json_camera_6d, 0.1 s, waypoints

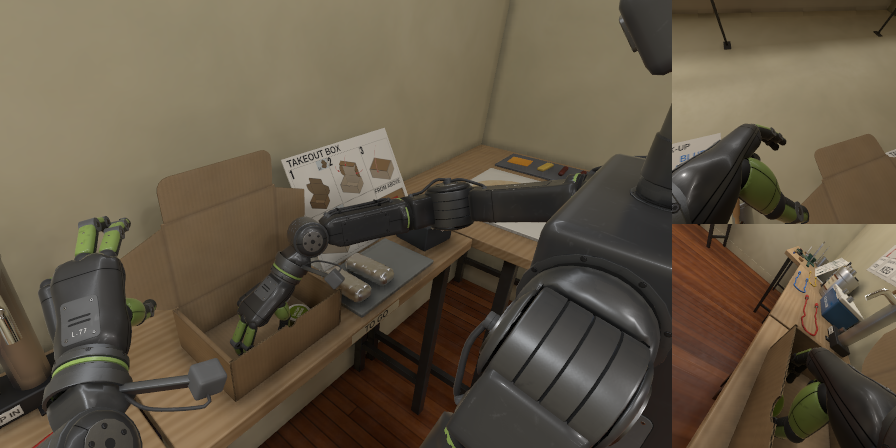R -133 228 758, -7 87 48, -75 28 -60, 56, tips 14 10 125, 24 81 126, 6 81 126, -10 42 58, -22 41 52. L -244 52 480, -17 -15 97, 28 94 20, 89, tips 15 5 124, 24 -99 125, 6 -99 125, -10 -40 66, -21 -39 60. Base. Camera 1412, 2 -87 -49
{"right": {"position": [-0.133, 0.228, 0.758], "rotation": [0.660, 0.401, -0.635, -0.748, 0.277, -0.603], "gripper": 0.056, "thumb": [0.014, 0.010, 0.125], "index": [0.024, 0.081, 0.126], "middle": [0.006, 0.081, 0.126], "ring": [-0.010, 0.042, 0.058], "little": [-0.022, 0.041, 0.052]}, "left": {"position": [-0.244, 0.052, 0.480], "rotation": [0.944, -0.307, 0.122, 0.280, 0.940, 0.197], "gripper": 0.089, "thumb": [0.015, 0.005, 0.124], "index": [0.024, -0.099, 0.125], "middle": [0.006, -0.099, 0.125], "ring": [-0.010, -0.040, 0.066], "little": [-0.021, -0.039, 0.060]}, "base": [0.000, 0.000, 0.000]}

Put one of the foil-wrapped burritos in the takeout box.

{"right": {"position": [-0.111, 0.149, 0.742], "rotation": [0.660, 0.401, -0.635, -0.748, 0.279, -0.602], "gripper": 0.084, "thumb": [0.015, -0.002, 0.124], "index": [0.024, 0.096, 0.125], "middle": [0.006, 0.096, 0.126], "ring": [-0.010, 0.040, 0.064], "little": [-0.021, 0.039, 0.058]}, "left": {"position": [-0.243, 0.052, 0.481], "rotation": [0.942, -0.314, 0.118, 0.288, 0.937, 0.197], "gripper": 0.088, "thumb": [0.015, 0.005, 0.124], "index": [0.024, -0.098, 0.125], "middle": [0.006, -0.099, 0.125], "ring": [-0.010, -0.041, 0.066], "little": [-0.021, -0.039, 0.060]}, "base": [0.000, 0.000, 0.000]}
